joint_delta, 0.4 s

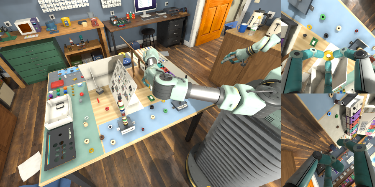R joints 118 55 -123 142 68 -64 94, 464 -180 290, 59 28 -76, 69 32 65, 50, tips 0 28 99, 31 18 146, -31 18 146. L joints 99 57 -101 80 129 -105 32, 533 427 241, 0 0 -100, -91 41 0, 25, tips 0 22 132, 17 -10 132, -17 -9 132. Torso joints 417. Base. Camera -76 753 857, 66 -27 -70, -42 -90 -5

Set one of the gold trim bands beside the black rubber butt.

R500500500500500500500501t500501503i500501501m500501501 L365477517484383646451485t500497498i496503497m507504495 B500500500
